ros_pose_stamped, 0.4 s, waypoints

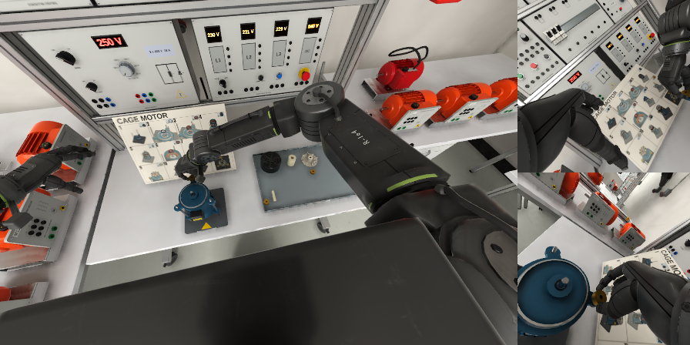R 455 161 178, 0 0 -100, 34 94 0, 6, tips 6 27 104, 20 53 105, 5 38 58, -8 35 52, -18 34 47. L 429 382 337, 38 -18 -91, -82 38 -42, 81, tips 13 10 103, 18 -89 104, 3 -90 105, -11 -90 102, -24 -88 86. Base. Camera 118 -11 720, 49 -10 -87, -20 -98 0
right_pose: {position: {x: 0.4547, y: 0.1608, z: 0.1782}, orientation: {x: 0.173, y: 0.985, z: 0.001, w: 0.001}}
right_gripper: {position: 0.0056}
right_thumb: {thumb_x: 0.0055, thumb_y: 0.0271, thumb_z: 0.1042}
right_index: {index_x: 0.0200, index_y: 0.0530, index_z: 0.1049}
right_middle: {middle_x: 0.0054, middle_y: 0.0376, middle_z: 0.0584}
right_ring: {ring_x: -0.0080, ring_y: 0.0347, ring_z: 0.0524}
right_little: {little_x: -0.0182, little_y: 0.0345, little_z: 0.0474}
left_pose: {position: {x: 0.4294, y: 0.3821, z: 0.3370}, orientation: {x: -0.526, y: 0.823, z: -0.181, w: 0.115}}
left_gripper: {position: 0.0806}
left_thumb: {thumb_x: 0.0127, thumb_y: 0.0103, thumb_z: 0.1033}
left_index: {index_x: 0.0177, index_y: -0.0890, index_z: 0.1043}
left_middle: {middle_x: 0.0033, middle_y: -0.0895, middle_z: 0.1053}
left_ring: {ring_x: -0.0106, ring_y: -0.0901, ring_z: 0.1021}
left_little: {little_x: -0.0236, little_y: -0.0879, little_z: 0.0857}
base: {forward: 0.0000, left: 0.0000, turn_left: 0.000}

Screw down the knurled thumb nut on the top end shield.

right_pose: {position: {x: 0.4548, y: 0.1604, z: 0.1783}, orientation: {x: 0.173, y: 0.985, z: 0.001, w: 0.001}}
right_gripper: {position: 0.0001}
right_thumb: {thumb_x: 0.0149, thumb_y: 0.0286, thumb_z: 0.1028}
right_index: {index_x: 0.0133, index_y: 0.0507, index_z: 0.1034}
right_middle: {middle_x: 0.0053, middle_y: 0.0376, middle_z: 0.0584}
right_ring: {ring_x: -0.0080, ring_y: 0.0347, ring_z: 0.0520}
right_little: {little_x: -0.0181, little_y: 0.0344, little_z: 0.0475}
left_pose: {position: {x: 0.4295, y: 0.3820, z: 0.3370}, orientation: {x: -0.526, y: 0.823, z: -0.181, w: 0.115}}
base: {forward: -0.0002, left: 0.0001, turn_left: 0.000}
